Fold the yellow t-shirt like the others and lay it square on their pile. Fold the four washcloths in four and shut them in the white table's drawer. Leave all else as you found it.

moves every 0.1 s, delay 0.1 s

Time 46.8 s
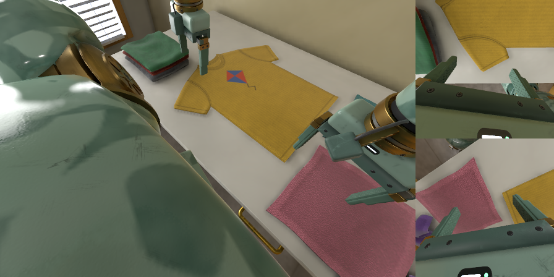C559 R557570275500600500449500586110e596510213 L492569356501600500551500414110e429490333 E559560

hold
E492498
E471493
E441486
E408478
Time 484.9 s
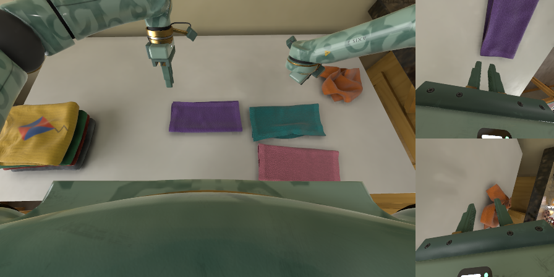C568 R604613362564563544550422538040e604528301 L470605340500594465499465406015e421544308 E500569

R510504503
R503501500
hold
hold
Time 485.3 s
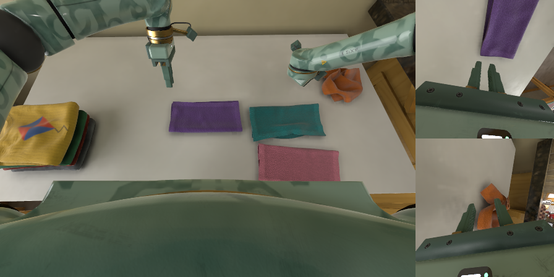C568 R608614364567559545549419533040e604530301 L470605340500594465499465406015e421544308 E500569

hold
R502497502498499502536
R505494503495497505500
R508493505492495508500
R510493506490494510500e522496484
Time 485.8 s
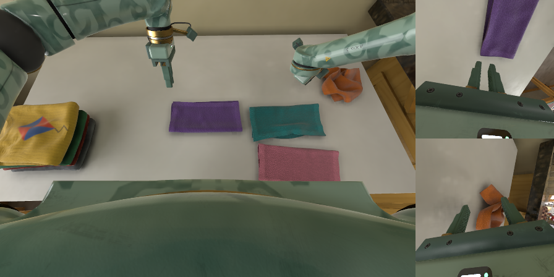C568 R610613365563564544552423538076e608527298 L470605340500594465499465406015e421544308 E500569

R511493507490494511500e523501483
R511494506490494511500e519501485
R510496506490493511500e514503489
R509496507490493510500e511505490
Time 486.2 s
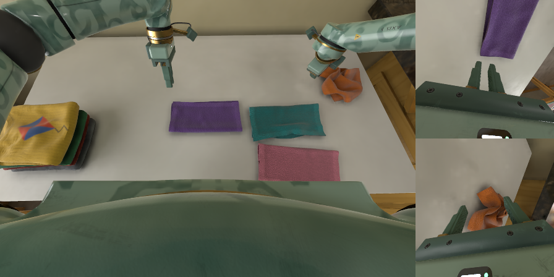C568 R614611368547579538558439554076e616528292 L470605340500594465499465406015e421544308 E500569

R510499506490493510500e506506495
R510501506490494510500e501505499
R509502506490494511500e498507502
R509504505489493511500
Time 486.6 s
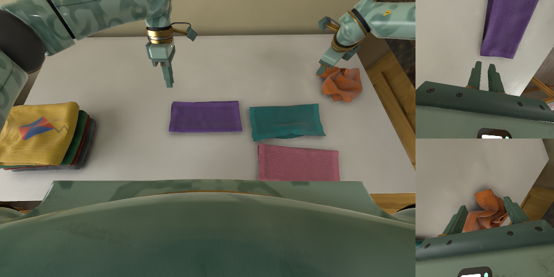C568 R618611371531590529560457567076e617531291 L470606340500594465499465406015e421544308 E500569

R509505506489493510500
R508507506490493510500
R506506504493495508500
R504504502495496506500
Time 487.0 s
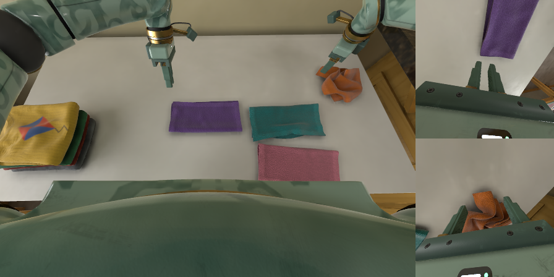C568 R622614373514598517558478578076e611537296 L470606340500594465499465406015e421544308 E500569

R502502501
hold
hold
hold
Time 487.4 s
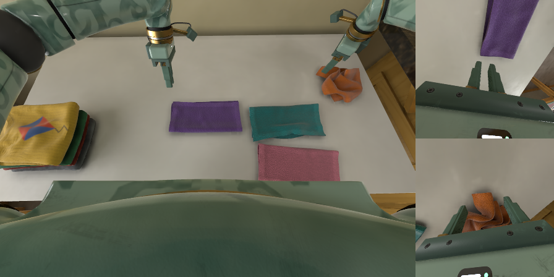C568 R623615374510598514557483580076e609539297 L470606340500594465499465406015e421544308 E500569

R500504500
R500510500
R500516500
R501519500
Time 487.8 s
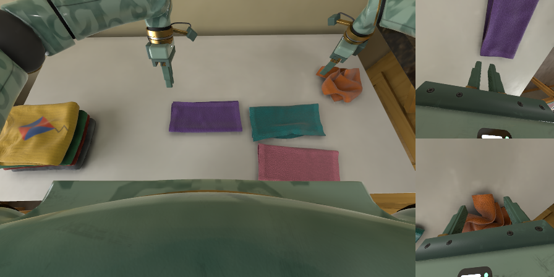C568 R623619374510598514557483580076e607541298 L470606340500594465499465406015e421544308 E500569

R501517500
R500511501
R500505500
hold
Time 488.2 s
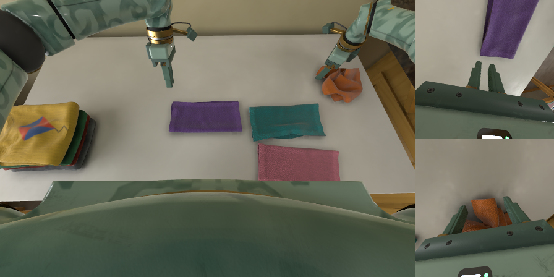C568 R623624374510598514557483580076e604546299 L470606340500594465499465406015e421544308 E500569

hold
hold
R500499500500500500460
R500499500500500500460
R500499499500500500460
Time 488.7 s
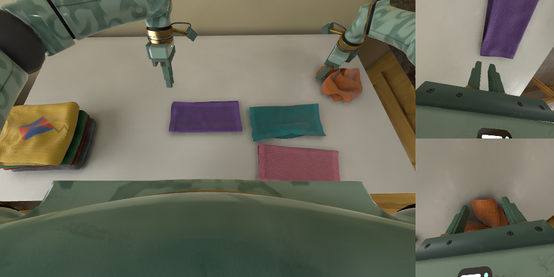C568 R623624374510598514557483580038e604546299 L470606340500594465499465406015e421544308 E500569

R500499499500499500490
R500499500500500500490
R500500500500500500490
R500500499500500500491
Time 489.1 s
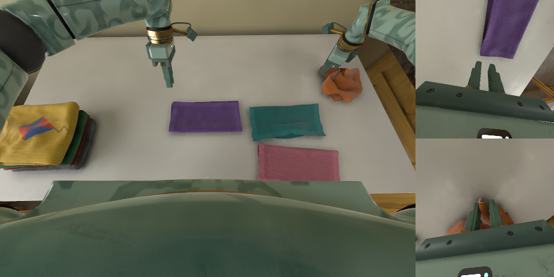C568 R623624374510598514557483580018e604546300 L470606340500594465499465406015e421544308 E500569

R500499499500500500491
R500499499500500500494
R500499500500500500494
R500499500500500500495
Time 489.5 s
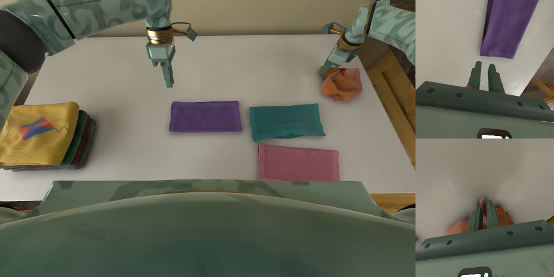C568 R623624374510599514557483580009e604546299 L470606340500594465499465406015e421544308 E500569

R500500499500500500495
R500500499
hold
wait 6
R499489498500499500500 L500497497501499497529
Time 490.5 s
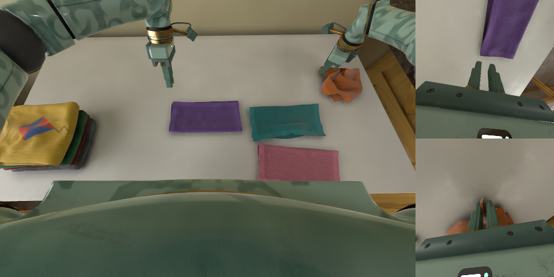C568 R623624374510599514557483580009e604546299 L470606340500594465499465406015e421544308 E500569

R498478497500497500500 L500495494502498494500
R497467495499496500500 L500492491503498490500
R495461493498495500500 L500491489503498487500
R494457492498494501500 L500490489503497486500
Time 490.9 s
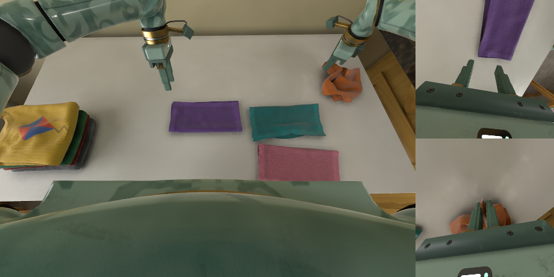C568 R622614373510599514553483583009e611536296 L471603338511594469498469405044e412545305 E500569

R495457492498494501500 L500490490503497486500
R495457491498495501500 L500491491503498487500
R495457491498495501500 L500492492503498488500
R495457490498495501500 L500493493502498490500
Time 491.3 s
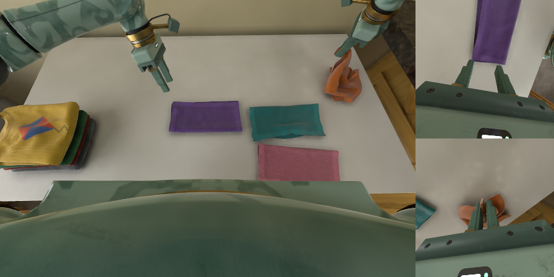C568 R620596370507599512546486588009e616525291 L471600334530592474496474404044e401548298 E500569

R495458489498495500500 L500494492502498491500
R494459489498495500500 L501494493502498491500
R494458489498495501500 L501495493502499491500
R494458488498494501500 L500494494502499491500
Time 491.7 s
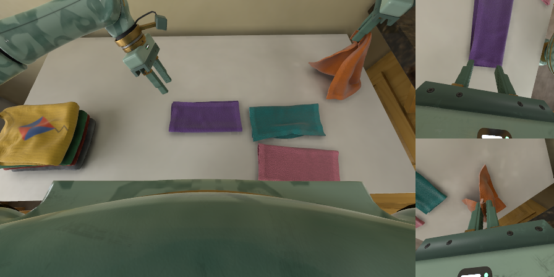C568 R618578365506599511539488591009e619515287 L471597331543587478495478403044e395551293 E500569

R493459487498494500500 L500494494502498491500
R492459486498495500500 L500494493502498491500
R490459486498495501500 L501493493502498490500
R487462485498494501500 L501493493502499490500
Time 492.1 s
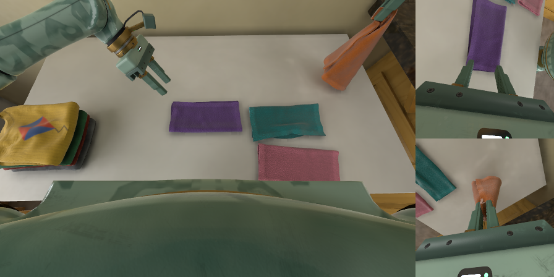C568 R614560360505600509531490594009e619507282 L471595328555582482495482402044e389553287 E500569

R484464485498494500500 L500494492502499491500
R479465484498495500500 L500494492502498491500
R476466484498495501500 L500493492502498491500
R474468484498495501500 L500494493502498491500
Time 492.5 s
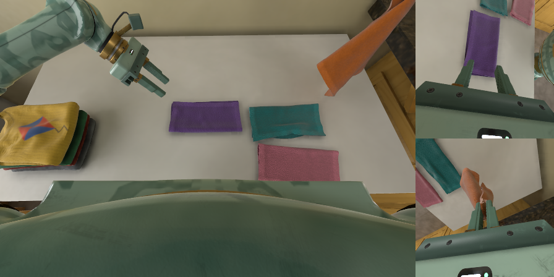C568 R607545353503600507524493597009e618499279 L472592325566574486495486401044e385555281 E500569

R472471484498495501500 L501494493502499491500
R469473484498495501500 L501494493502499491500
R468474484498495501500 L500494494502498491500
R467476485499495500500 L500494494502498491500
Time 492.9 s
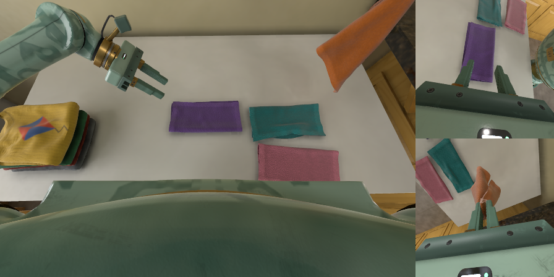C568 R594533346502600504516495599009e615492277 L472590322575565490495490401044e381557275 E500569

R465479485499496500500 L500494493502499492500
R464481485499497501500 L501495493502499493500
R464482485499497501500 L500495495502499493500
R463483486499497500500 L500495495502499493500
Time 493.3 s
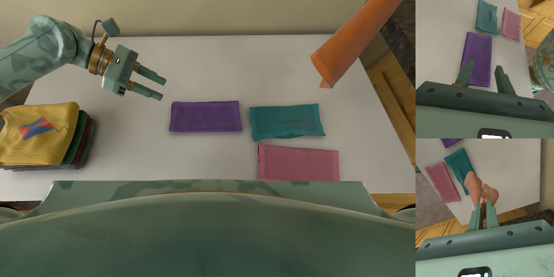C568 R579524340501600503510497599008e611487276 L472588320582556493496494400044e378558270 E500569

R462483487499498500500 L500495494501499494500
R461484487499498501500 L501496494501499494500e495498492
R461486487499498501500 L501496495501499494500
R461488488500497501500 L500496496502499494500
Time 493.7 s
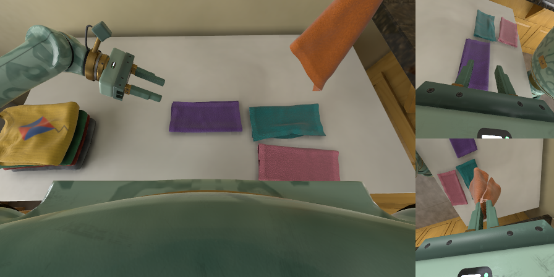C568 R563518334501600502507498600008e603482278 L472586318587549496498496400044e376558266 E500569

R459489488 L500496496502499494500
R459491489499498500500 L500496496501499495500
R459492489499498500500 L500496496501499495500
R459494490499498501500 L500497496501499495500
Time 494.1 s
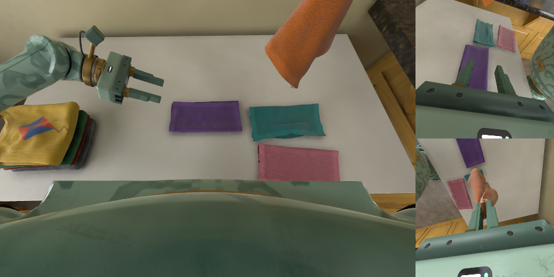C568 R545513330501600501503499600008e593478281 L472584316591542498499498400044e375559263 E500569

R460495491500498501500 L501496497501499494500
R468497493500498501500 L501497497501499495500
R478499494
R489500497 L501499499501500499500
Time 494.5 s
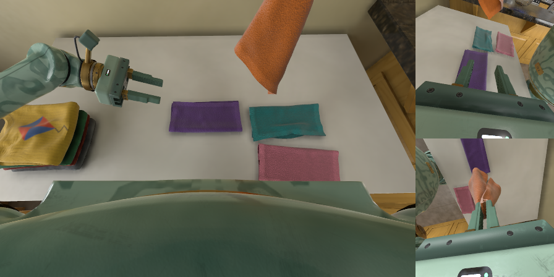C568 R530512326500600500501500600008e585476284 L473583315594535500500500400044e375560260 E500569

hold
hold
hold
hold
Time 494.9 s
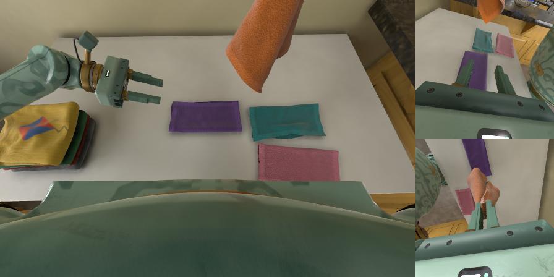C568 R528512326500600500501500600008e584476284 L473583315594535500500501400044e375560260 E500569

B497500500
B486500500
B470501500
R500497494 B456501500
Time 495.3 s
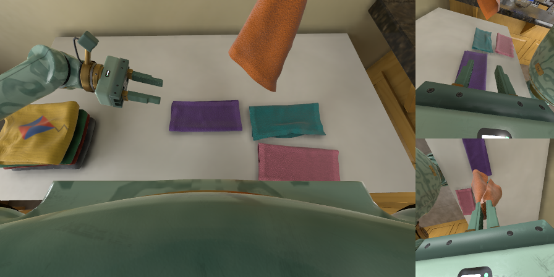C569 R529512326500600500501500600008e584476281 L473583315594535500500500400044e374560257 E500569

B448501499
B447501499
B453501499
B465500500
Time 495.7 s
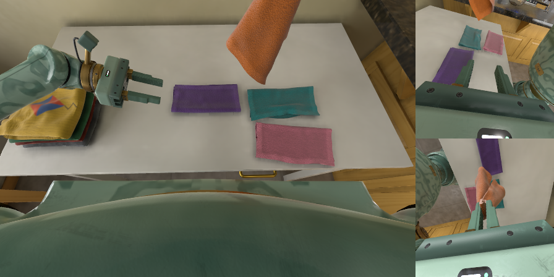C568 R528512326500600501501499600008e584477282 L473583315594535500500501400044e374560259 E500569

B481500500
hold
hold
hold
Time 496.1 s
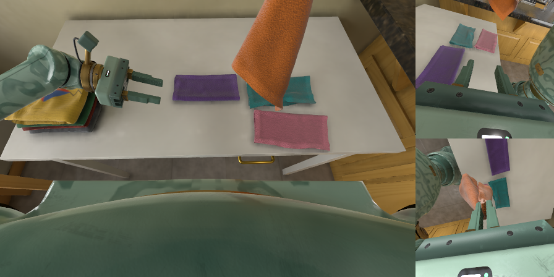C568 R528512326500600501501499600008e585477285 L473583315594535500500501400044e375560261 E500569

hold
hold
hold
hold
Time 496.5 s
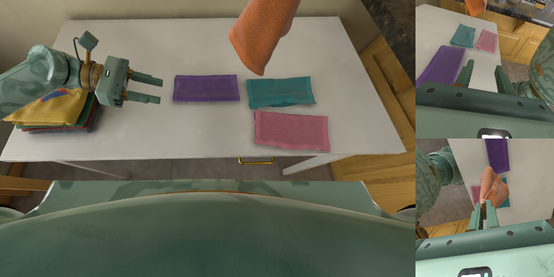C568 R528512326500600501501499600008e585476284 L473583315594535500500501400044e375560261 E500569

hold
hold
hold
hold
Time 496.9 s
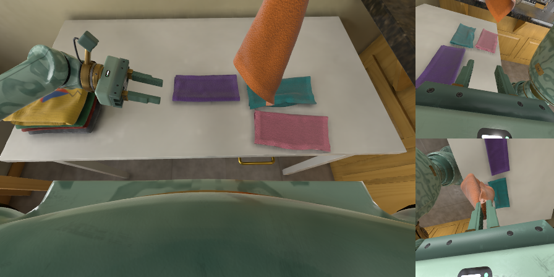C568 R528512326500600500501500600008e585476284 L473583315594535500500501400044e375560260 E500569

hold
hold
hold
hold
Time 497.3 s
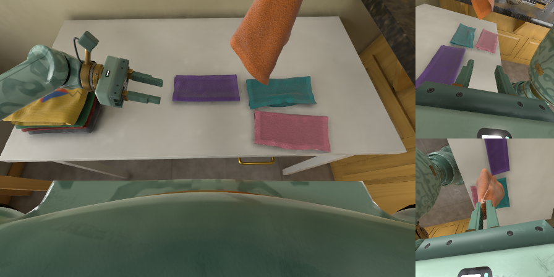C568 R528512326500600500501500600008e585476284 L473583315594535500500501400044e375560260 E500569

hold
hold
hold
hold
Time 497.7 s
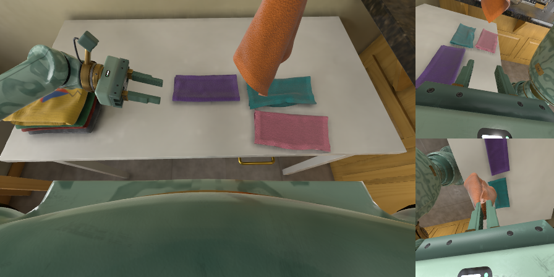C568 R528512326500600500501500600008e585476284 L473583315594535500500501400044e375560260 E500569

hold
hold
hold
hold
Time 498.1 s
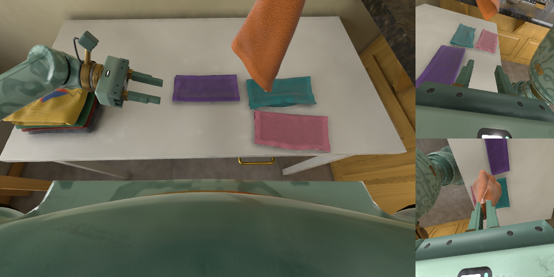C568 R528512326500600500501500600008e585476284 L473583315594535500500501400044e375560260 E500569

hold
hold
hold
hold
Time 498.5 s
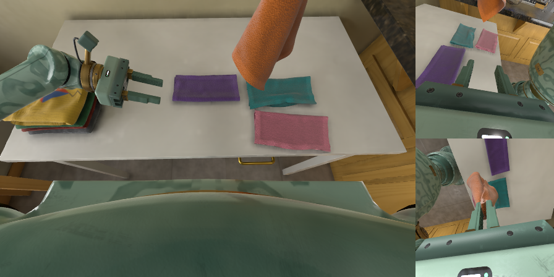C568 R528512326500600500501500600008e585476284 L473583315594535500500501400044e375560260 E500569

hold
hold
hold
hold
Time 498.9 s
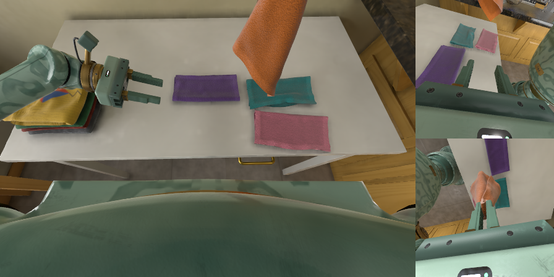C568 R528512326500600500501500600008e585476284 L473583315594535500500501400044e375560260 E500569

hold
hold
hold
hold
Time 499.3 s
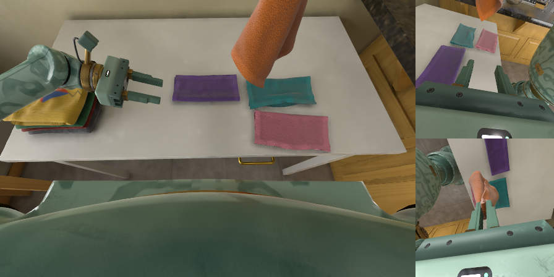C568 R528512326500600500501500600008e585476284 L473583315594535500500501400044e375560260 E500569

hold
hold
hold
hold
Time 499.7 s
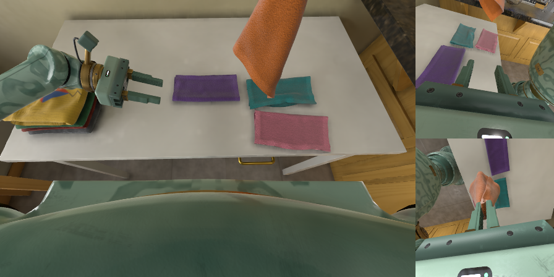C568 R528512326500600500501500600008e585476284 L473583315594535500500501400044e375560260 E500569

hold
hold
hold
hold
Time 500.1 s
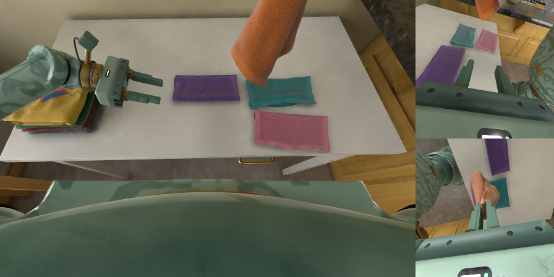C568 R528512326500600500501500600008e585476284 L473583315594535500500501400044e375560260 E500569

hold
hold
hold
hold
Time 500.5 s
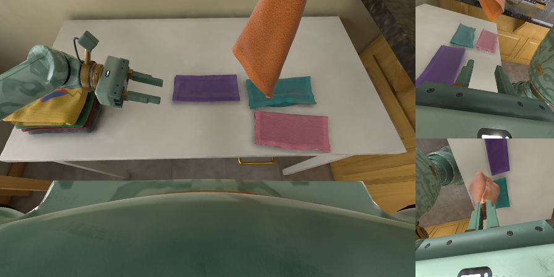C568 R528512326500600500501500600008e585476284 L473583315594535500500501400044e375560260 E500569

hold
hold
hold
hold
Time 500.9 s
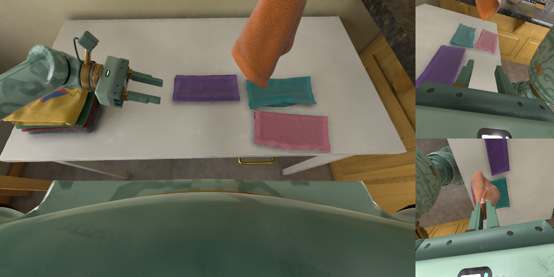C568 R528512326500600500501500600008e585476284 L473583315594535500500501400044e375560260 E500569

hold
hold
hold
hold
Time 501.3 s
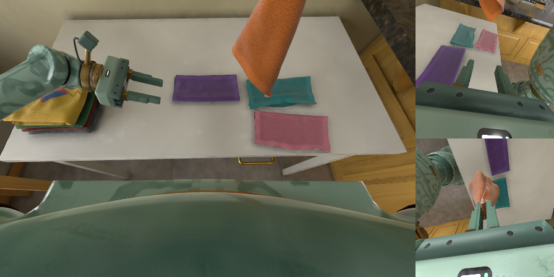C568 R528512326500600500501500600008e585476284 L473583315594535500500501400044e375560260 E500569

hold
hold
hold
hold
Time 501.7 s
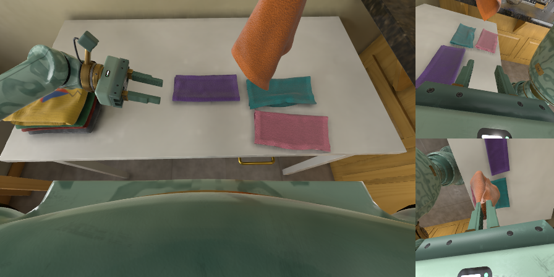C568 R528512326500600500501500600008e585476284 L473583315594535500500501400044e375560260 E500569

hold
hold
hold
hold
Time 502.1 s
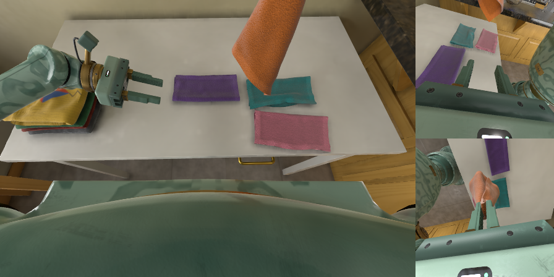C568 R528512326500600500501500600008e585476284 L473583315594535500500501400044e375560260 E500569

hold
hold
hold
hold
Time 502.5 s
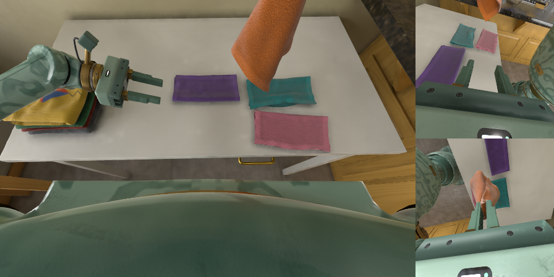C568 R528512326500600500501500600008e585476284 L473583315594535500500501400044e375560260 E500569

hold
hold
hold
hold
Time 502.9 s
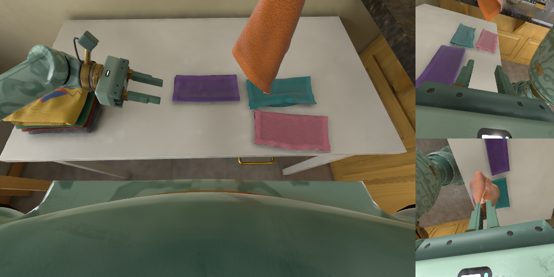C568 R528512326500600500501500600008e585476284 L473583315594535500500501400044e375560260 E500569

hold
hold
hold
hold
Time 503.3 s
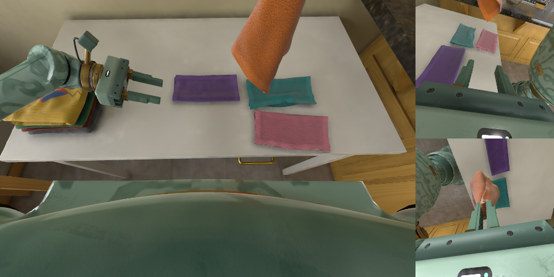C568 R528512326500600500501500600008e585476284 L473583315594535500500501400044e375560260 E500569

hold
hold
hold
hold
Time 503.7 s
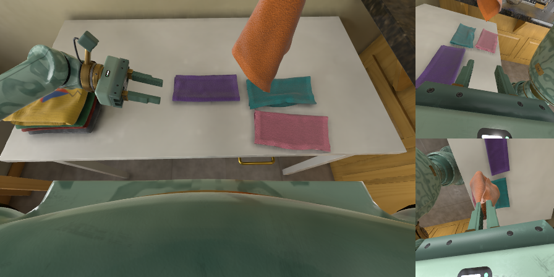C568 R528512326500600500501500600008e585476284 L473583315594535500500501400044e375560260 E500569

hold
hold
hold
hold
